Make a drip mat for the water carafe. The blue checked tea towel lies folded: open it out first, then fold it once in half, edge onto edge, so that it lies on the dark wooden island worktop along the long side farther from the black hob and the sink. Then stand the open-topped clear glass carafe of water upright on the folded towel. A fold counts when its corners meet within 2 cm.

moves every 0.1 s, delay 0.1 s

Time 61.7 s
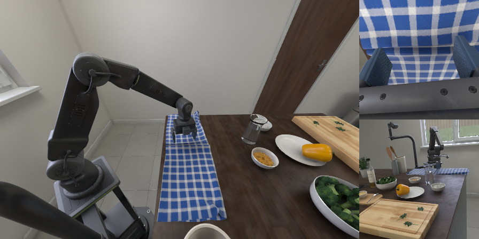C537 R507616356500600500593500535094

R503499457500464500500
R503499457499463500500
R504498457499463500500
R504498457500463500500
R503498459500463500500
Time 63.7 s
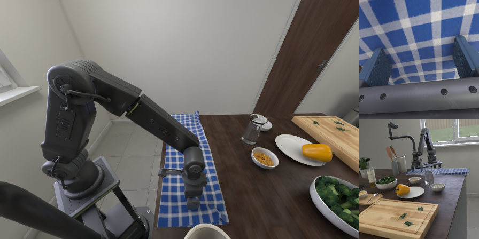C537 R512627299500600500496500600094

R500497495
R498491497500500500490
R494483496500500500490
R487479493500500500460
R478479486500500500460
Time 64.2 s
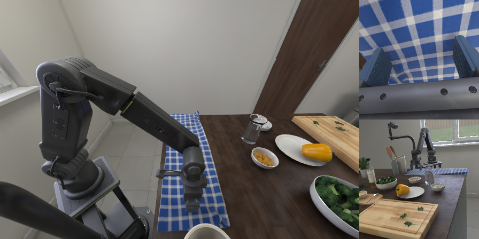C537 R509621297500600500496500600091

R470482481500500500460
R466488478500500500464
R467493478
R471497480
R475498483
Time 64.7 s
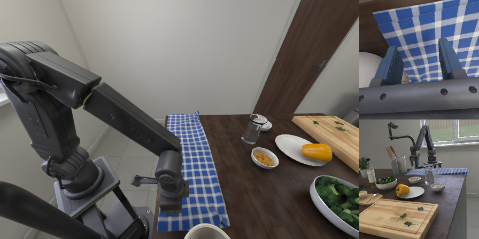C537 R493615286501600500496500600048

R481498486
R486498490
R492500495
R497500498
hold
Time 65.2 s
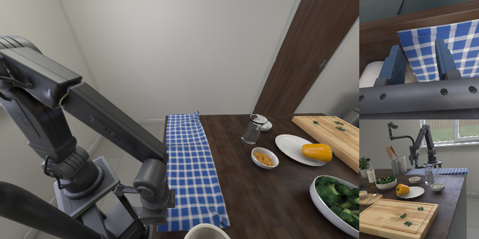C537 R487615281501600500496500600046

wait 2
R505510500
R509521499
R508526499
R506524500
R503519500
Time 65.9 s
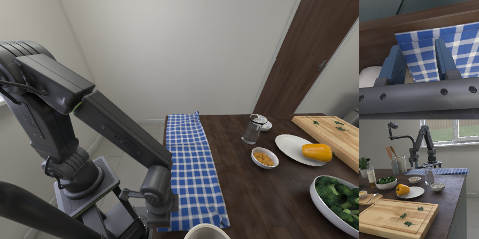C537 R490623281500600500496500600046

R501513500
R500506500
R500503500500500500497
hold
hold
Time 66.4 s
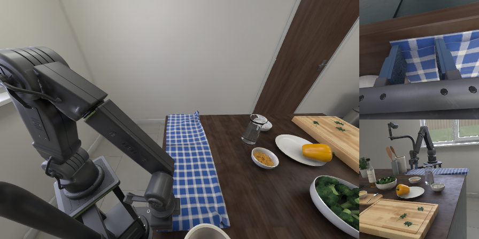C537 R490627281501600500496500600045

R499503500500500501490
R499503500
R499503500500500500510
R499503500500500500500
hold
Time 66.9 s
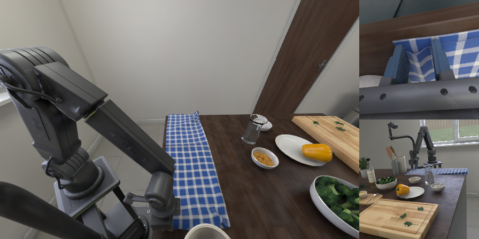C537 R490627281501600500496500600036

hold
R499503500500500501462
hold
hold
hold
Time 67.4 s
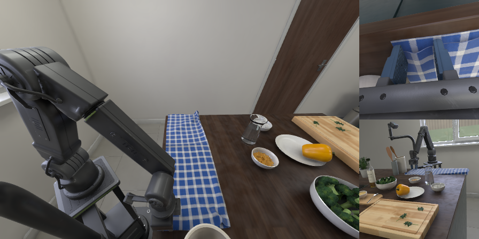C537 R490627281500600500496500600033

hold
hold
hold
hold
hold
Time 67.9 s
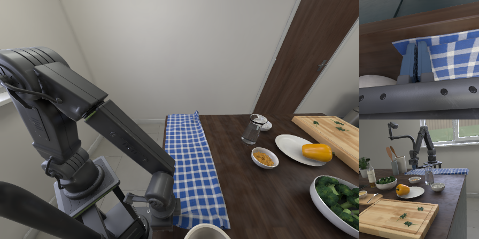C537 R490627281500600500496500600003

R499499501
R499493501
R500485502
R502476505
R502479505
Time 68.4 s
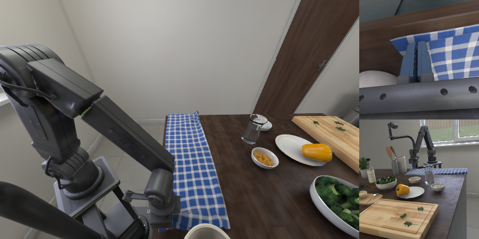C537 R491621282500600500496500600003

hold
hold
R500500500
hold
R501499502500501500500
R505497510500506500500
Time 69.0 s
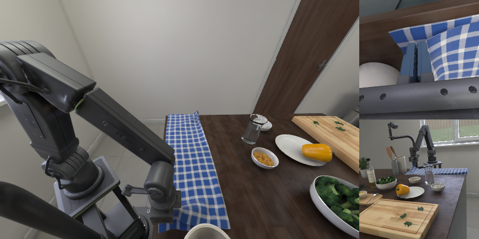C537 R491618283500600500496500600003

R509495520500512500500
R514493531500519500500
R518493538500524500500
R524495542500528500500
R529496542500530499500
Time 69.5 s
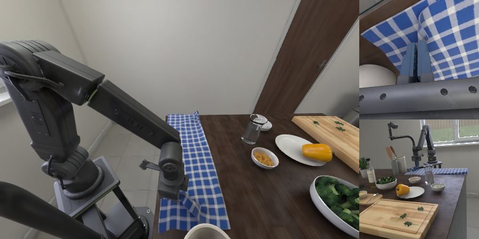C537 R499615299500600500531500595003

R533498539500531499500
R537499535501531500500
R542500531501531500500
R545501527500531500500
R547501522500531500500
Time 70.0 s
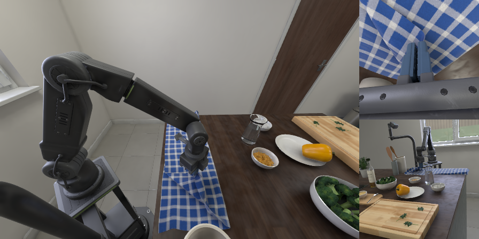C537 R519615317500600500577501564003

R548500516500531499500
R550500511500531499500
R552500506500532499500
R552500500500532499500
R551499496500531499500
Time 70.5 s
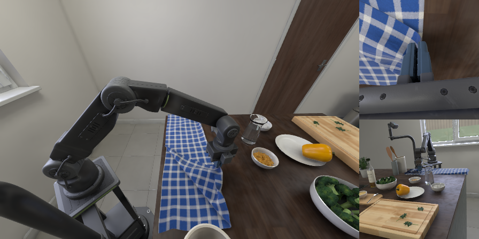C537 R548615322500600499600501507003

R544499492501527499500
R537499490501523498500
R534499488501521496500
R535499485502522490500
R536498481503523483500
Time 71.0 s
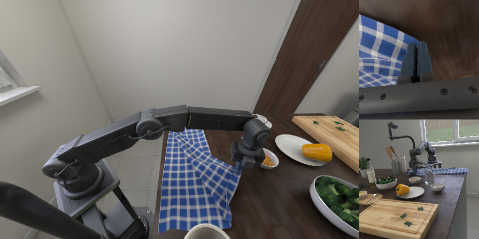C537 R565615317506600501595495470003

R536497477503524480500
R535497474504525480500
R533498469505525480500
R531498466506525480500
R527502464507524482500
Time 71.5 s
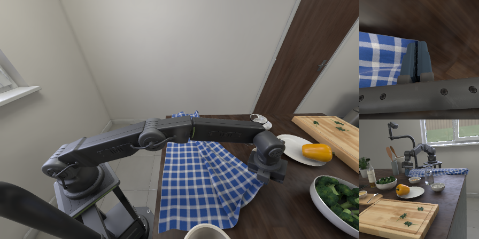C537 R583614303540592499566471431003

R523506464508523484500
R518508467507519486500
R513507472505515489500
R509506479504511492500
R507504486503508495500
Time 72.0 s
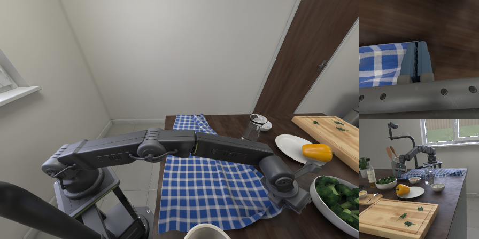C537 R592617287558581494534469411003

R504502493
R501500498500501499500
hold
hold
hold
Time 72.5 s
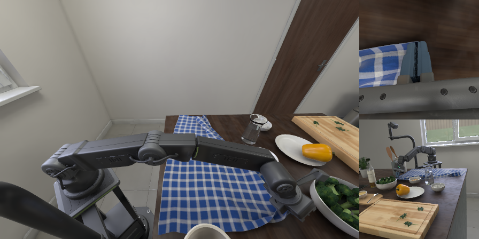C537 R593618286560580493530469410003

hold
R502506500500501500500
R503511500500501500540
R502510500500500500540
R501502500500500499540
R500501500500500500537
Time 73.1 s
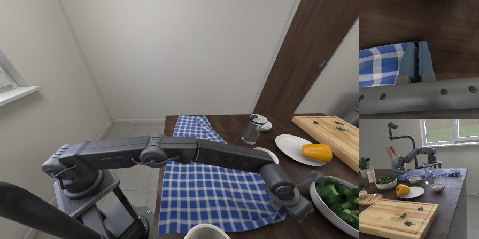C537 R593621286560580492529469410014

R500500500
hold
hold
hold
R499499500
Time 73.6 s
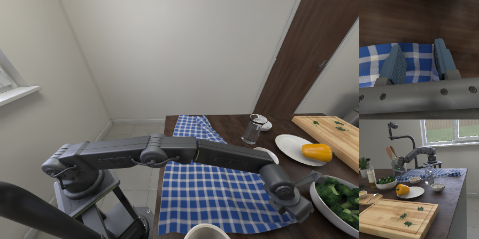C537 R593621286560580492529469409046

R495490501
R490481502500499501500
R481478507499495508500
R472482513498490517500
R462483521497485523500
